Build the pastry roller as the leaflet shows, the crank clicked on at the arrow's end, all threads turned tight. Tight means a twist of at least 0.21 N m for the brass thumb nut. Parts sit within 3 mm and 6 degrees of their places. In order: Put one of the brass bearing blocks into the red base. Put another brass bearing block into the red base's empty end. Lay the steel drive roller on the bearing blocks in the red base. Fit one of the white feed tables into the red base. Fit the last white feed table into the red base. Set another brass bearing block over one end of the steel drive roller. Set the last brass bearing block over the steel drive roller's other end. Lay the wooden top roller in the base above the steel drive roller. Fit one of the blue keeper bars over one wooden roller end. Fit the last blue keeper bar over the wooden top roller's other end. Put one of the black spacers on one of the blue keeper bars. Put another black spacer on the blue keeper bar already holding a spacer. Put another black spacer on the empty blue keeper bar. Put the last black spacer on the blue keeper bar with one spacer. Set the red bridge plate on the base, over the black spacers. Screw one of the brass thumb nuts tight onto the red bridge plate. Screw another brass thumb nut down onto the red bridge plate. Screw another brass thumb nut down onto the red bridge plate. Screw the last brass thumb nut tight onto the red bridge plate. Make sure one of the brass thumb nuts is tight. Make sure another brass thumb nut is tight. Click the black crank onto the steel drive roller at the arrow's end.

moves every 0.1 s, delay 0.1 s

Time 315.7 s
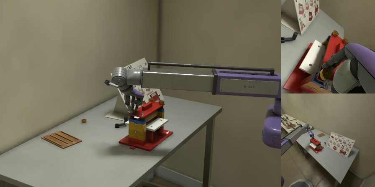C519 R495693743500600501561499579019t504530621i524564623m506565623r492529565l483531556e506644717

Rt501497500i500503500m500502500
Rt504492500i500507500m500507500r500500503l500500502
Rt508490501i500509500m500510500r500499505l500499506
Rt508494501i500506500m500507500r499501509l500500510
Rt506498501m500502500r499502508l499501507
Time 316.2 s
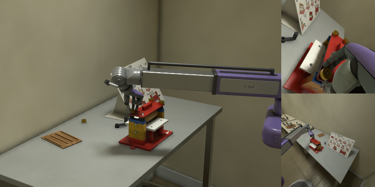C519 R494693743500600500561500579032t508524621i524570623m506572623r492529567l483531558e506644718

Rm500498500r499501503l500500505
R502497501t502501500r500501503l500501506
R501487503500498500500r500501503l500501502
R499477506500495500500t501499500i500502500m500501500l500501502
R495477510500490500500l500501502
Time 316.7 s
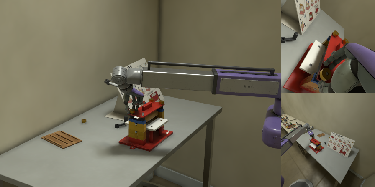C519 R494692743500600500560500580036t514522622i524573623m506573623r492530577l482531568e506642718

R492485515500485500500t500498500
R490495518500482500500
R491501519500481500500m500501500
R491506520500481501500l500500501
R491509519500481501500
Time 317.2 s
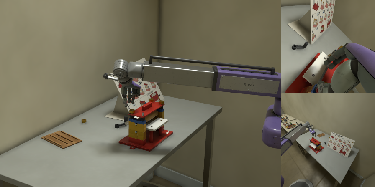C519 R490686750501600500538500593039t515520622i524575623m506575623r492531578l482532570e508638722

R490513519500481501500
R490515519500481501500
R490517520500481501500
R490519519501481501500
R491520519501481501500
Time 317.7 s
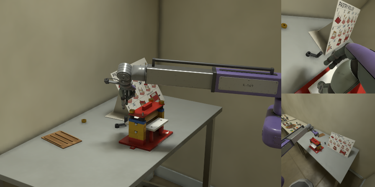C519 R484693760500600500505500600040t515520622i524575623m506575623r492531578l482532570e511644729

R491521519500480500500
R491521519500480500500
R491519518500482501500
R495512512500489501500
hold
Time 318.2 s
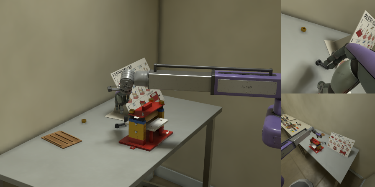C519 R478704769501600500471500596040t515520622i524575623m506575623r492531578l482532570e515653739

hold
hold
B503499500
B511497500
B523493500
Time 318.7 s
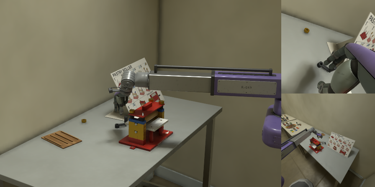C519 R478705770500600500468500595040t515520622i524575623m506575623r492531578l482532570e515654741

B535489500
B545486500
B551484500
B555483500
B557482500
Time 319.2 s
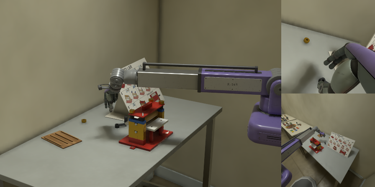C519 R462705782500600500468500595040t515520622i524575623m506575623r492531578l482532570e499654753

B555483500
B549485500
B541487500
B531490500
B519494500
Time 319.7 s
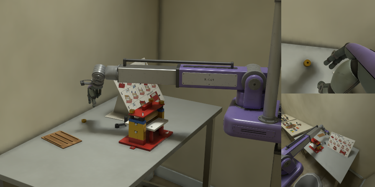C519 R439705799500600500468500595040t515520622i524575623m506575623r492531578l482532570e477654770

hold
hold
hold
hold
hold
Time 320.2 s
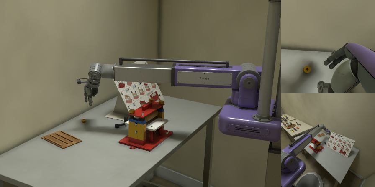C519 R436705802500600500468500595040t515520622i524575623m506575623r492531578l482532570e473654773

hold
hold
R497509507500494500500
R493520513500487500500
R491526516500484500500
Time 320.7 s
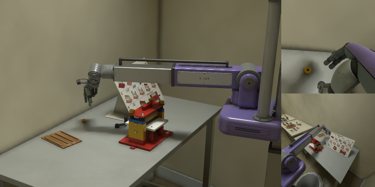C519 R435706803500600500465500594040t515520622i524575623m506575623r492531578l482532570e473655774

R491525515500484501500
R492523515500485501500
R493521514500486501500
R496512509500491501500
hold
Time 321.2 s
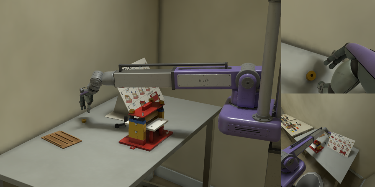C519 R430719811500600501441500581040t515520622i524575623m506575623r492531578l482532570e474667784

R501499500
hold
hold
R498511497
R496523494
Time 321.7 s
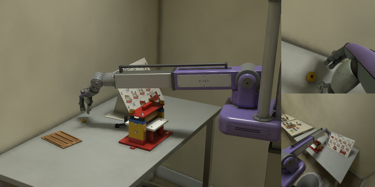C519 R429721812500600501439499579040t515520622i524575623m506575623r492531578l482532570e474668785

R496526494499500500500
R497523495
R499518497
R501515499
hold
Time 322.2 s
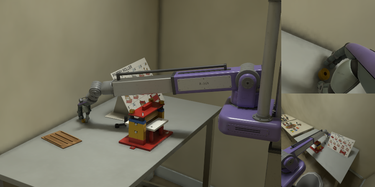C519 R427733809500600500439500579040t515520622i524575623m506575623r492531578l482532570e472678784

R501501501
hold
Rt500503500i500496500m500496500
Rt500505500i500495500m500495500
Ri500495500m500495500
Rt500504500i500495500m500495500
Rt500504500i500495500m501495500
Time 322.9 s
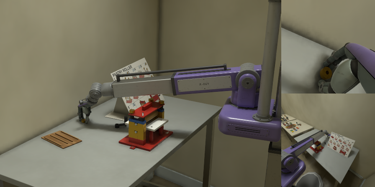C519 R427735809500600500439500579032t515524622i524570623m506571623r492531578l482532570e472680784

Ri500495500m501495500
Rt500504500i500494500m500495500
Rt500504500i500494499m500495500
Rt500499500i500499500m500494500
Rt501505499i499498500m500497499
